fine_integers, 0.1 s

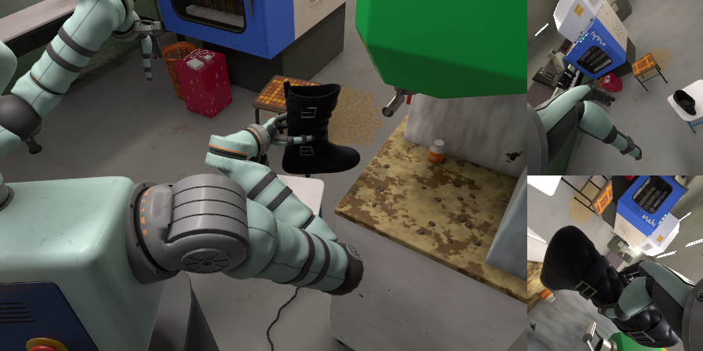R 431 -388 973, 13 -97 -21, 99 14 -5, 46, tips 13 14 104, 18 73 107, 4 73 106. L 571 -54 1085, 0 0 -100, -100 0 0, 81, tips 13 10 103, 18 -89 104, 3 -89 105. Camera -232 -350 1509, 71 7 -71, 0 -100 -10
43093,-38803,97327,12238,14710,-10432,4586,1298,1448,10440,1826,7286,10698,435,7303,10558,57080,-5443,108464,-22208,22215,53,8060,1274,1030,10332,1782,-8901,10427,344,-8949,10526

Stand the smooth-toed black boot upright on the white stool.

46575,-36054,97147,12215,14644,-10403,3125,1205,4433,9547,1660,5786,10661,345,5593,10209,57023,-5441,108499,-22208,22220,21,8060,1274,1030,10332,1782,-8900,10427,344,-8949,10526
